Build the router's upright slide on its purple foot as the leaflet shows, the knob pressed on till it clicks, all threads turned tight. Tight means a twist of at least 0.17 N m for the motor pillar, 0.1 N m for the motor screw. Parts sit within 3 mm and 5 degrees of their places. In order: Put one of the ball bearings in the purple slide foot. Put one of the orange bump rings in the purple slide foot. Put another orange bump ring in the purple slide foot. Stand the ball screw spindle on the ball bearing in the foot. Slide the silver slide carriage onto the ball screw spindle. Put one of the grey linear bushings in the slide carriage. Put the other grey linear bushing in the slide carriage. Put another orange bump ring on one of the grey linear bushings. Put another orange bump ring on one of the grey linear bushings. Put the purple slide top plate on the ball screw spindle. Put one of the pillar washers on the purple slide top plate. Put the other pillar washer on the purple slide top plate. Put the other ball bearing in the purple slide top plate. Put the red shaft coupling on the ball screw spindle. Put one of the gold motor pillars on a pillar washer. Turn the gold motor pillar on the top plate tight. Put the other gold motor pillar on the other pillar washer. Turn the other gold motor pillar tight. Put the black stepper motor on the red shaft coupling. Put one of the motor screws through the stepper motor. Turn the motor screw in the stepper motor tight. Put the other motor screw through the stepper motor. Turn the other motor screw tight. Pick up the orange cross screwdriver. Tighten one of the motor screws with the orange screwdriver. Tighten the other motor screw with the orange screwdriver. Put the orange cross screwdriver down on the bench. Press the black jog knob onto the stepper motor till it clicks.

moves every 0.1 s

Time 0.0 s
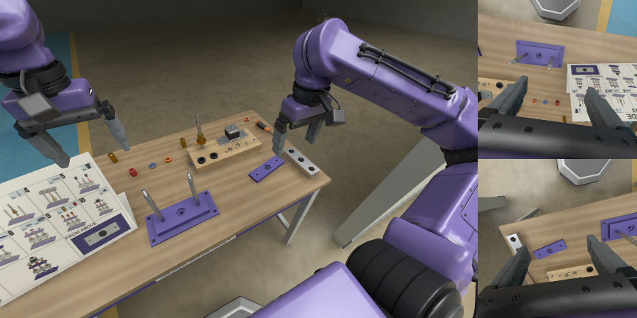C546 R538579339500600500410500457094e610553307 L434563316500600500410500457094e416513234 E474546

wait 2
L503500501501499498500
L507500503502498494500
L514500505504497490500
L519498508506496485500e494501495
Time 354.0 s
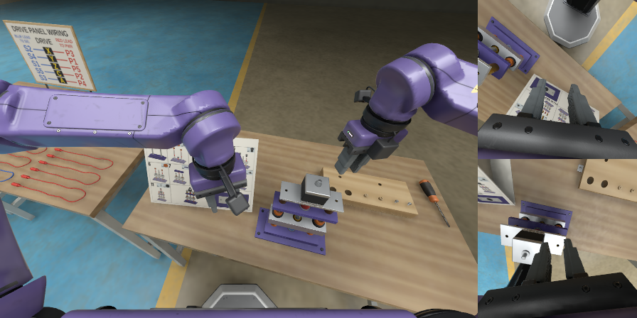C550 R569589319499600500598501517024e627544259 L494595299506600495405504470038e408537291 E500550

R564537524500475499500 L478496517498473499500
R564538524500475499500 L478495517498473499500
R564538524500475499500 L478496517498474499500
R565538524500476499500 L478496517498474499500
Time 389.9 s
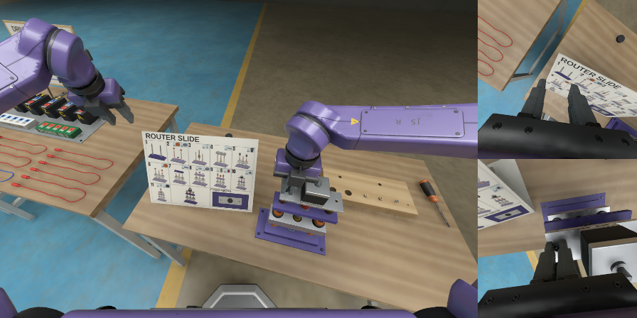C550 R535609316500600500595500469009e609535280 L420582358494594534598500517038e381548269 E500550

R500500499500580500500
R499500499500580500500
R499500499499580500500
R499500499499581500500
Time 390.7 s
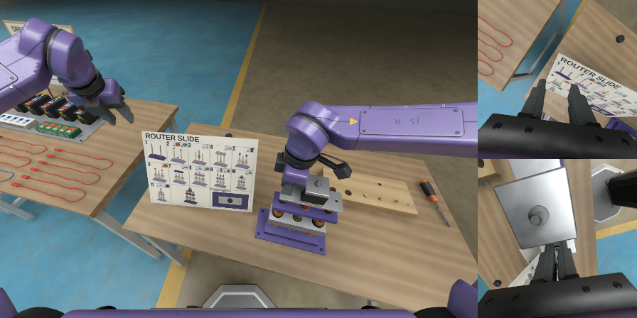C550 R535609316500600500464501407009e608534280 L420582358494594534598500517038e380548269 E500550

hold
hold
hold
hold
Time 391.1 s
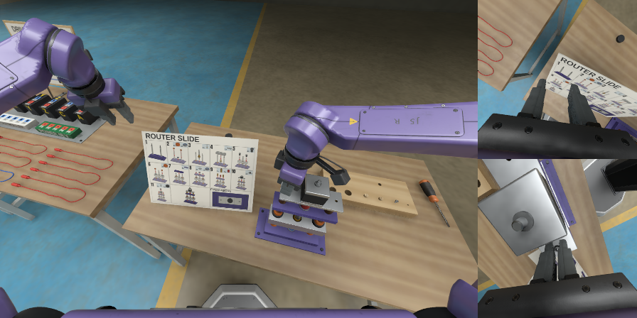C550 R535609316501600500452501412009e608534280 L420582358494594534598500517038e380548269 E500550

R499499499500500501510
R499499499500500501507
hold
R500500500
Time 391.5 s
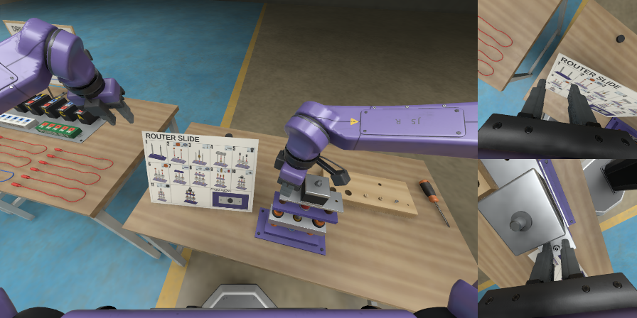C550 R535608315500600500451500413016e609534280 L420582358494594534598500517038e381548269 E500550

R501500500500496500500
R501500500500477500500
R500500500500455500500
R500500500500436500500
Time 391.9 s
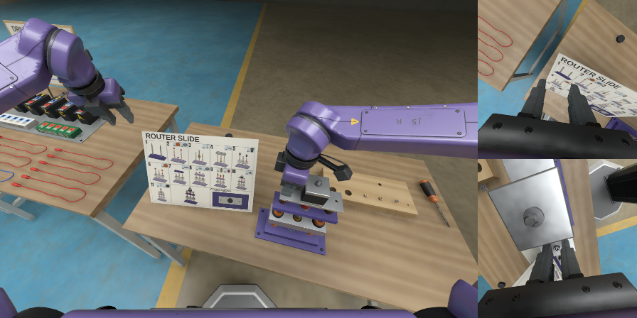C550 R535608315500600500474500403016e609535279 L420582358494594534598500517038e381548269 E500550

R500500500500427499500
R500500500500423499500
R500500500500422500500
R500500500500421500500
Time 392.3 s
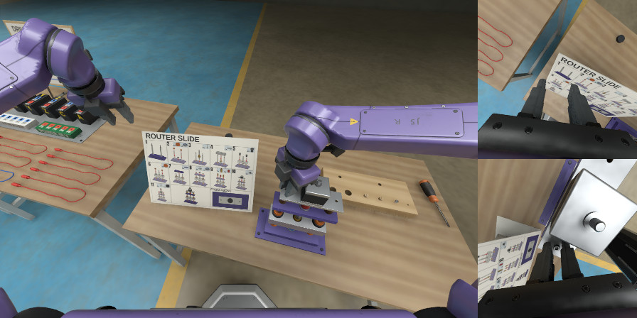C550 R535609315500600500550500413016e609535280 L420582358494594534598500517038e381548269 E500550

R500500500500421500500
R500500500500421500500
R500500500500421500500
R500500500500421500500
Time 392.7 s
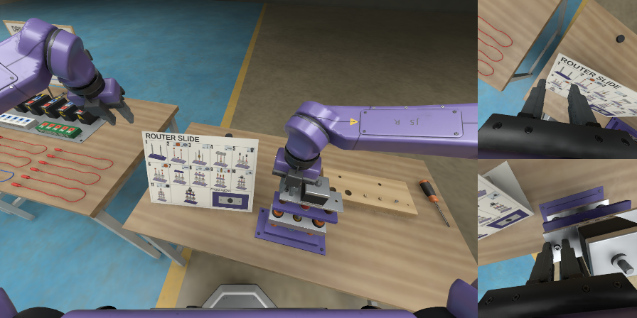C550 R535609315500600500597500477016e609536280 L420582358494594534598500517038e381548269 E500550

R500500500500422500500
R500500500500422500500
R500500500500422500500
R500500500500421500500
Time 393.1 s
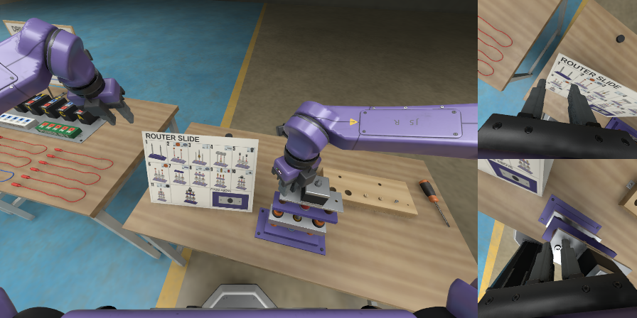C550 R535609316500600500584500554016e609536280 L420582358494594534598500517038e381548269 E500550

R500500500500421500500
R500500500500421500500
R500500500500421500500
R500500500500421500500
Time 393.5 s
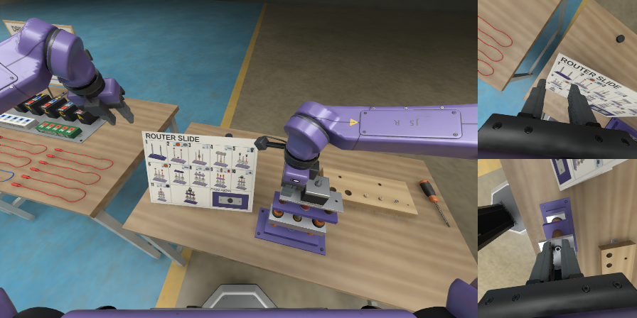C550 R535609316500600500518500598016e610536280 L420582358494594534598500517038e381548269 E500550

R500500500500421500500
R500500500500421500500
R500500500500421500500
R500500500500421500500
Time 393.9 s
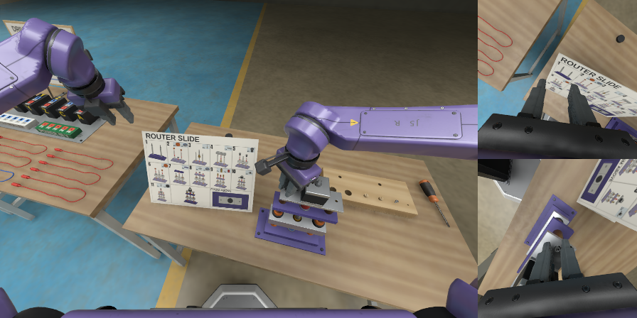C550 R535609316500600500441500580016e610537281 L420582358494594534598500517038e381548269 E500550

R500500500500425500500
R500500500500444500500
hold
R500500500500485500500
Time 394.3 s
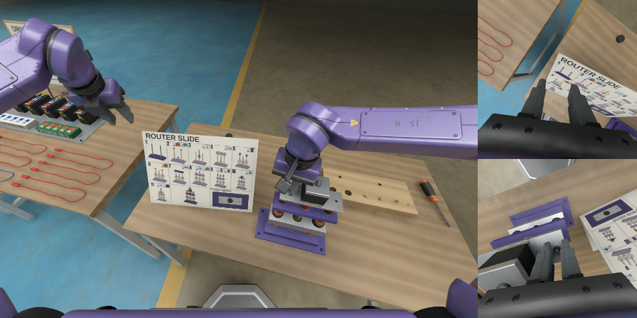C550 R535609316500600500407500536016e610537281 L420582358494594534598500517038e381548269 E500550

hold
hold
R501500500500500500483
hold
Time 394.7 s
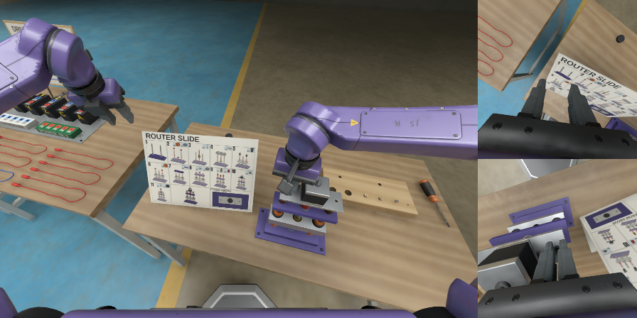C550 R535609316500600500406500533010e610537281 L420582358494594534598500517038e381548269 E500550

R500500500500500500500
hold
R500500500500503500500
R500500500500522500500
R500500500500543500500
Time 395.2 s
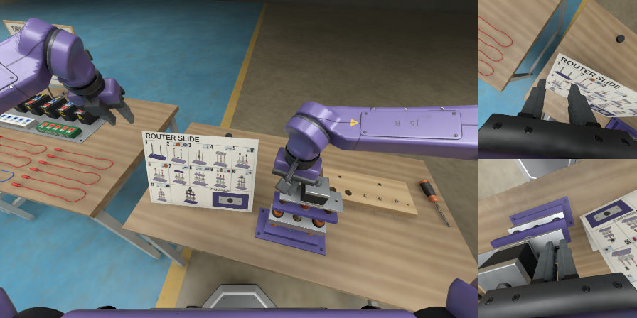C550 R535609316500600500409500541009e610537281 L420582358494594534598500517038e381548269 E500550

R500500500500561500500
R500500500500570500500
R500500500500573500500
R500500500500575500500
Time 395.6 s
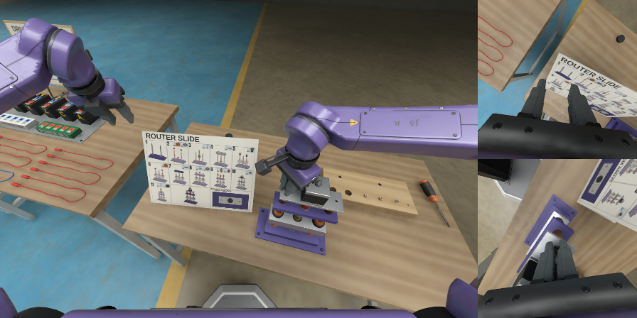C550 R535609316500600500457500590009e610537281 L420582358494594534598500517038e381548269 E500550

R500500499500575500500
R500500499500575500500
R500500499500575500500e499497498
R500500499500575500500
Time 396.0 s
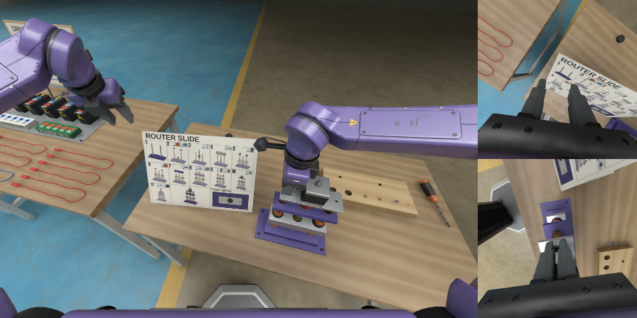C550 R535609316500600500533500595009e610537280 L420582358494594534598500517038e381548269 E500550

R500500499500576500500
R500500499500576500500
R500500499500576500500
R500500499500575500500
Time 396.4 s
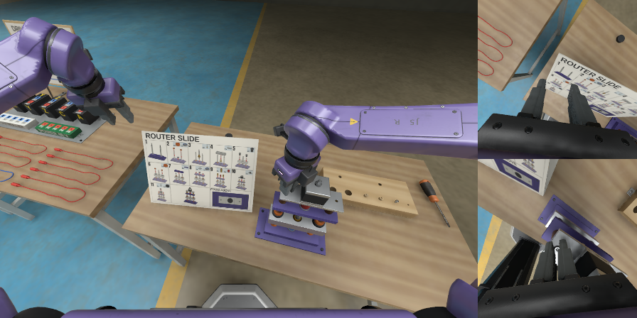C550 R535609316500600500590500544009e609536280 L420582358494594534598500517038e381548269 E500550

R500500498500574500500
R500500498500573500500
R500500498500572500500
R500500498500572500500
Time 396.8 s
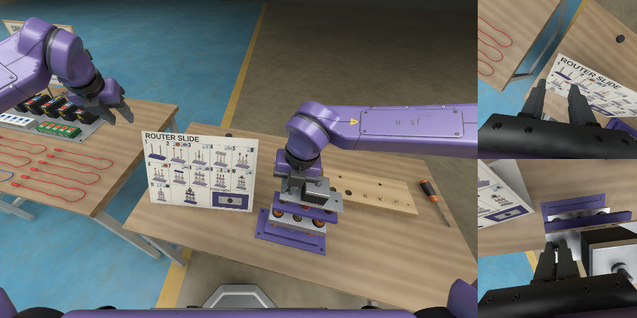C550 R535609316500600500598500480009e609535280 L420582358494594534598500517038e381548269 E500550

R499500498500572500500
R499500498500572500500
R499500499499572500500
R499500499499569500500
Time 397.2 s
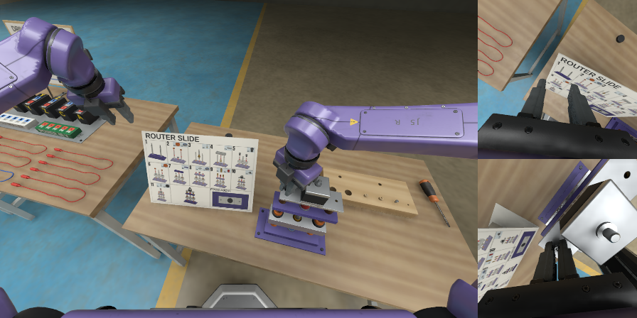C550 R535609316500600500551500414010e609535280 L420582358494594534598500517038e381548269 E500550

R500500499499552500500
R500500499500532500500
hold
hold
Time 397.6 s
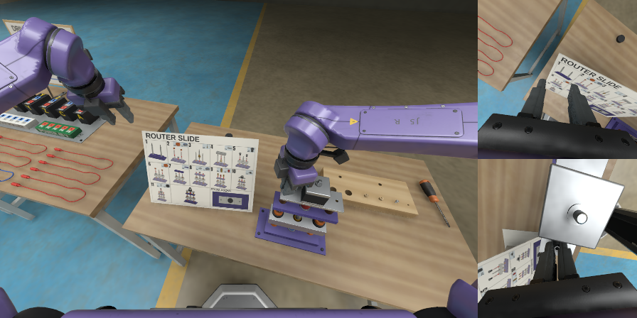C550 R535609316500600500517500402009e609535280 L420582358494594534598500517038e381548269 E500550

hold
hold
R501500499500500500510
R501500499500500500508
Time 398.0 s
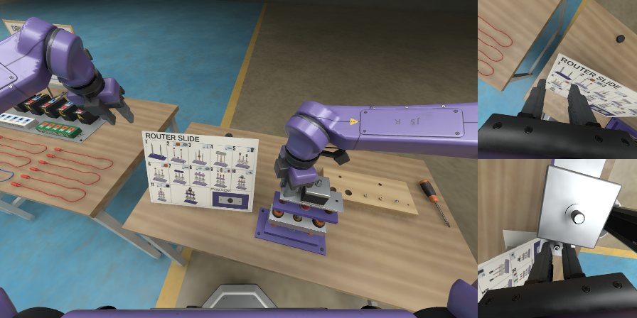C550 R535609315500600500516500401019e609535280 L420582358494594534598500517038e381548269 E500550

hold
R500493500
R500484500
R499468501
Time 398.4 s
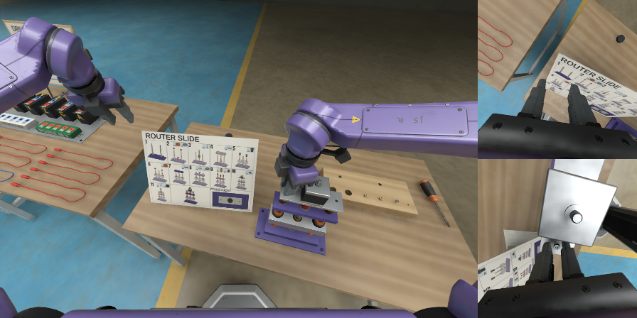C550 R535607315500600500517500401017e609535279 L420582358494594534598500517038e381548269 E500550

R500454500
R500444500
R500441499
R500449499
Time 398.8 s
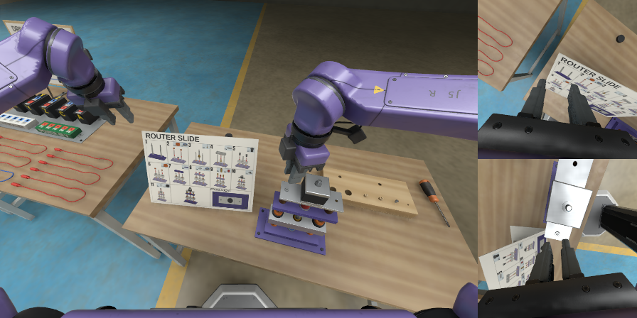C550 R535591316500600501517501401017e609530275 L420582358494594534598500517038e381548269 E500550

R499462499
R500477500
R500488500
hold
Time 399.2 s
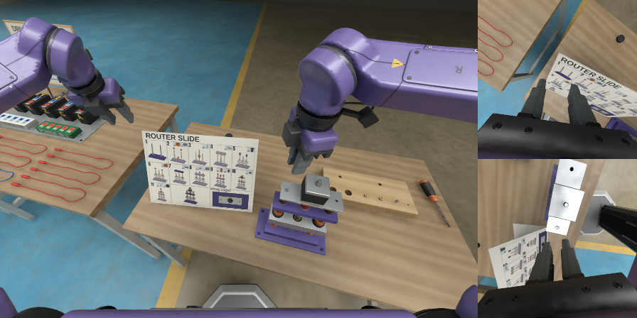C550 R535583316500600500517500401017e608527273 L420582358494594534598500517038e381548269 E500550

hold
hold
hold
B501500497
B505500487
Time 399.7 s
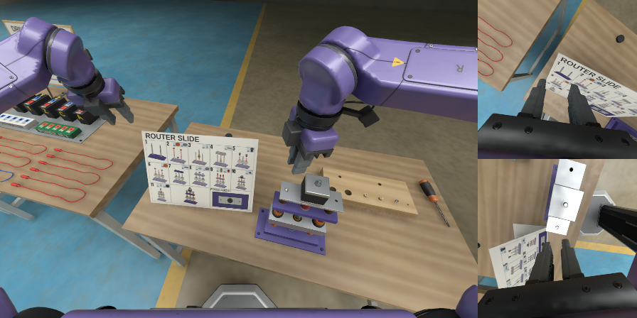C550 R535583316500600500517500401017e608527273 L420582358494594534598500517038e381548269 E500550

B512500471
L502500502 B519499455
R503502503 B524499441
L504501504 B528498431
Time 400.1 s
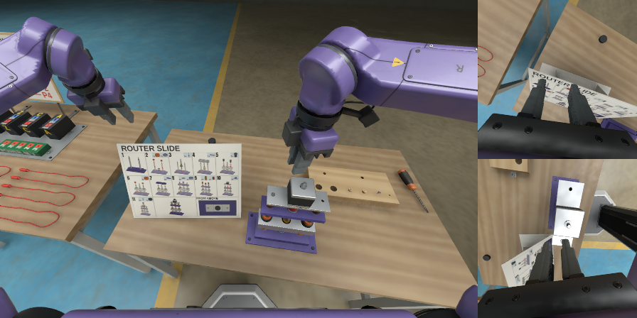C550 R535583316500600500517500401017e608527273 L420582358495594534598500517038e381548270 E500550

B531498424
B533497420
B533497420
L501500500500501500500 B532497422
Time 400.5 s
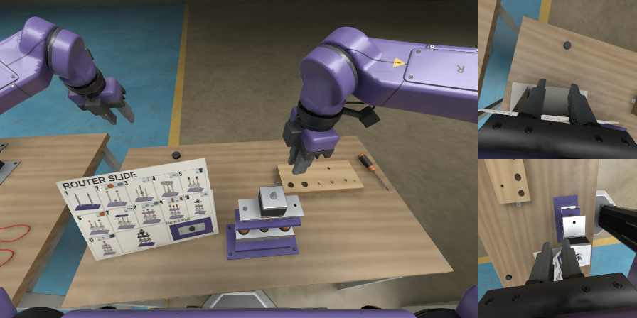C550 R536583315500600500517500401017e607527274 L420582358494594534598500517038e380548265 E500550

B529498430
B525498440
B520499452
B515499466
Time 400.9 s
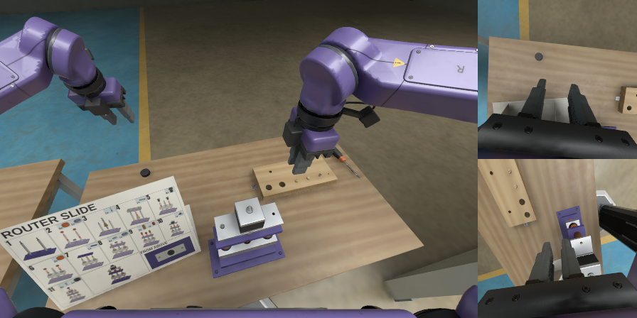C550 R536583315500600500517500401017e608527272 L420582358495594533599500517038e381548269 E500550

L498499498 B508499482
R498499499 B503499489
L497499497501499500500 B500499480
L499499497 B499499461
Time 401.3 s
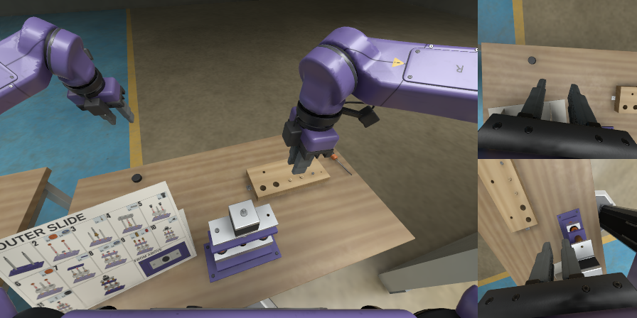C550 R536583315500600500517500401017e608527273 L420582358495594534599500517038e381548269 E500550

R502500499 B499499444
L504499502500500501500 B500499436
B500499437
L501500501 B500499446
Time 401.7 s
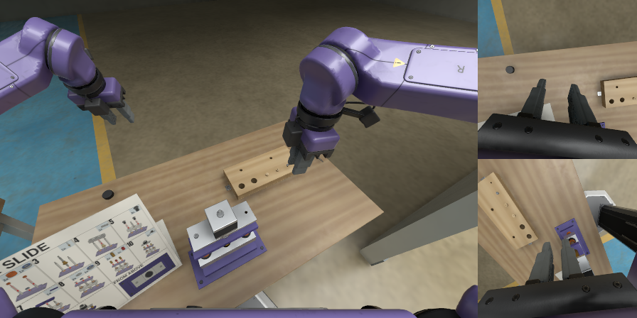C550 R535583315500600500517500401017e606527274 L420582358494594534599500517038e379548266 E500550

B500499463
L497500498 B500499482
R498499500
R498500501 L497500499
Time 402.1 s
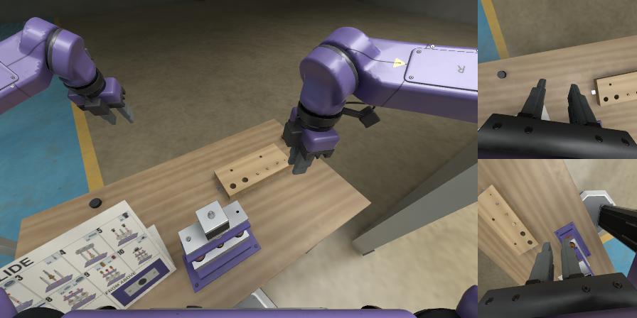C550 R536583315500600500517500401017e608527273 L420582358494594534599500517038e381548269 E500550

hold
hold
hold
hold
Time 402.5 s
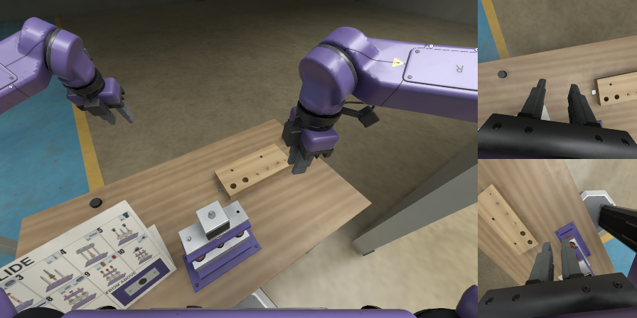C550 R535583316500600500517500401017e608527273 L420582358494594534599500517038e381548269 E500550

L500500500
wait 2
R501505505500496500507 B500500500
R502512511500491500500
R504521519500485500500
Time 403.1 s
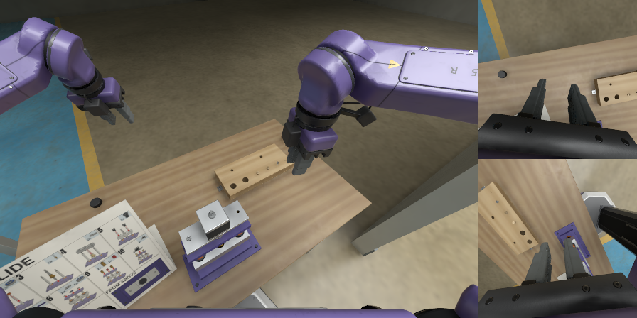C550 R536585317500600500521500402024e608528274 L420582358494594534599500517038e381548269 E500550

R505528526500480500500
R505532531500476500500
R506534533500474500500
R506535533500474500500
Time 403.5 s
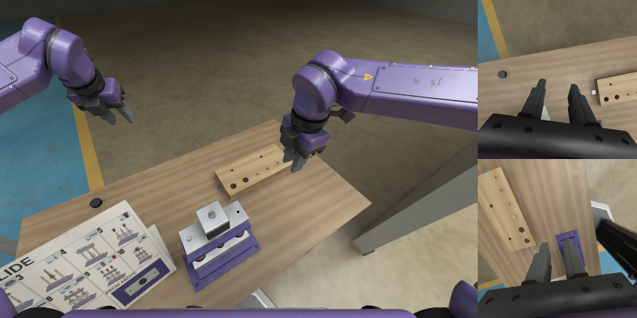C550 R537594326500600500544500410024e606531278 L420582358494594534599500517038e381548269 E500550

R506535533501474500500
R506536533501474500500
R506535533501474500500
R506535533501474500500
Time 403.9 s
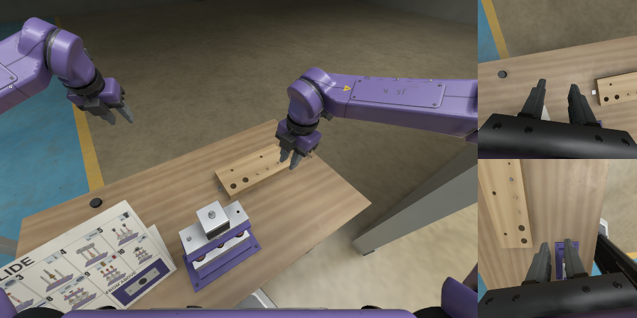C550 R539604336500600500566500425024e604535284 L420582358494594534599500517038e381548269 E500550

R506535534501474500500
R506535534500474500500
R506535533500474501500
R506535533500473501500
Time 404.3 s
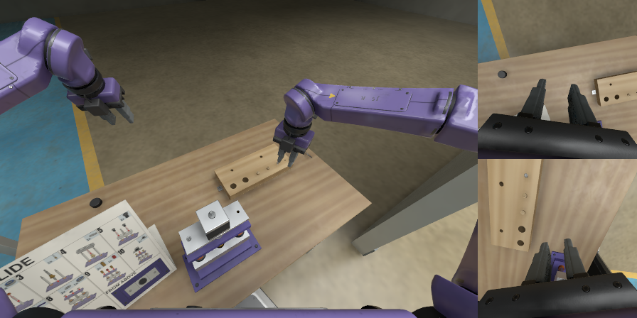C550 R541615346500600499584500445024e601540290 L420582358494594534599500517038e381548269 E500550

R506536533501473500500
R506536534501474500500
R506535533501474500500
R506535534501474500500
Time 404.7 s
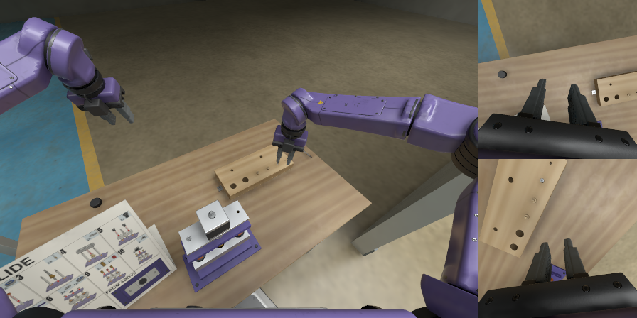C550 R542626356500600499595500470024e598546296 L420582358494594534599500517038e381548269 E500550

R506535533501474500500
R506535534501474500500
R506535533501474500500
R506535534501474501500
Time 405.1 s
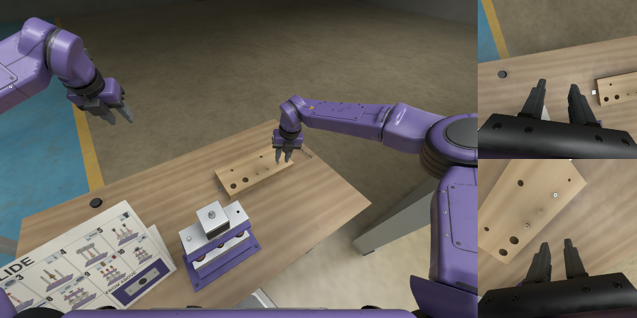C550 R544636366500600500600500497024e592553302 L420582358494594534599500517038e381548269 E500550

R506535533501474500500
R506536534500474500500
R506536533500474500500
R506537533500474500500
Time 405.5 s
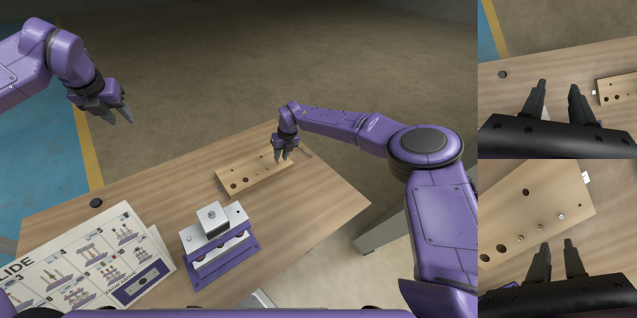C550 R546647376500600499597500524024e585563306 L420582358494594534599500517038e381548269 E500550

R505537531501475501500
R504533525501480501500
R503528518501486500500
R501518511501492500500
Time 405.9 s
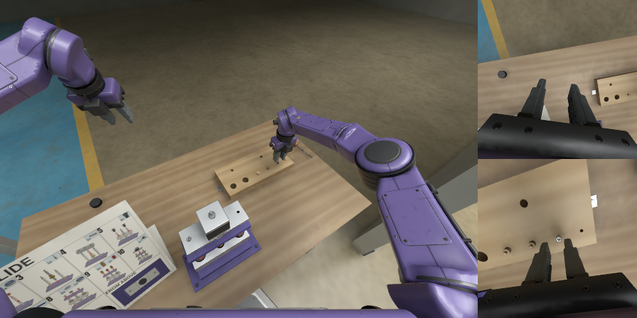C550 R548657383500600499590500543024e577573309 L420582358494594534599500517038e381548269 E500550

hold
hold
hold
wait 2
R501505499
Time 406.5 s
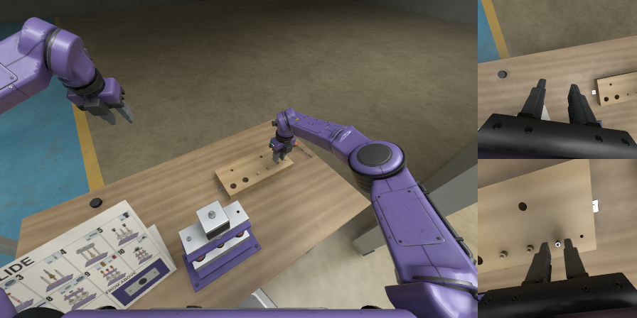C550 R547659384500600500589500545024e575576310 L420582358494594534599500517038e381548269 E500550

R502510499501500500500
R502515498
R502515499
R501511500
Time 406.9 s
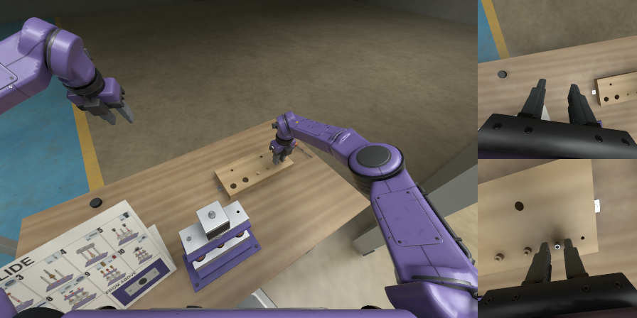C550 R548661384500600500589500545024e575578310 L420582358494594534599500517038e381548269 E500550

hold
hold
R500501499500500500476
hold
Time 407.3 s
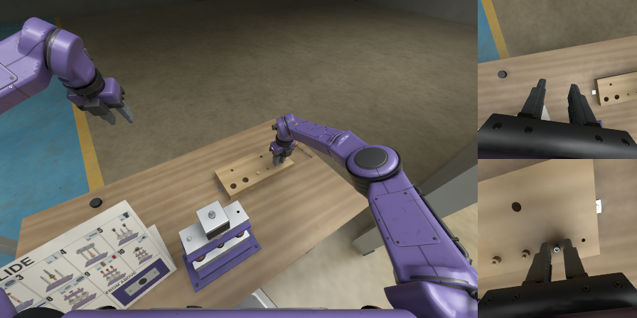C550 R548663384500600501589500545010e575579310 L420582358494594534599500517038e381548269 E500550

hold
R500500500
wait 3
R499493499500499500500
R498486497500498500500
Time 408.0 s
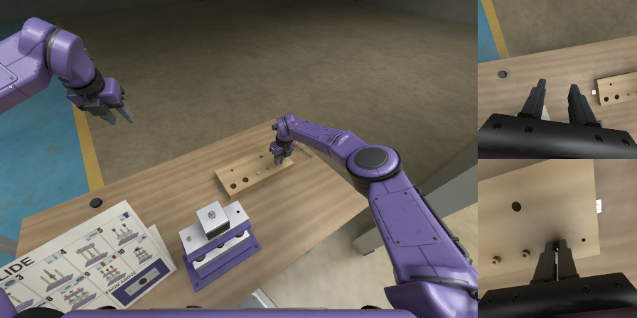C550 R548663384500600501589500545010e575578310 L420582358494594534599500517038e381548269 E500550

R494476489500492500500
R490470480500486500500
R485464471500480500500
R483461466499476500500
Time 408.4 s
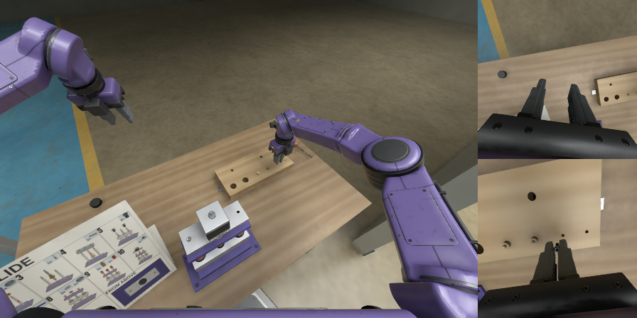C550 R546656379500600501584499555010e581571309 L420582358494594534599500517038e381548269 E500550

R481459464499474500500
R480459463499474500500
R480459462499473500500
R480459462499473500500
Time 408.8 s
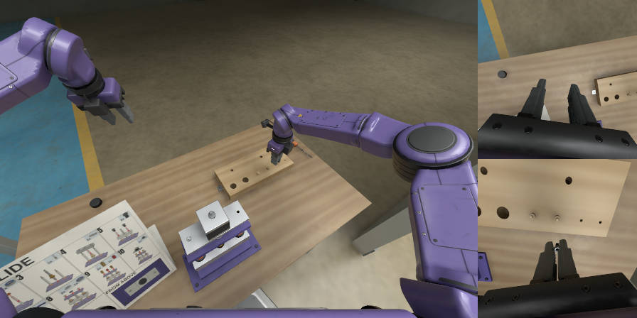C550 R540644369500600501566499575010e587560305 L420582358494594534599500517038e381548269 E500550

R480459462499473500500
R480458462499473500500
R480459462499473500500
R480459462499473500500
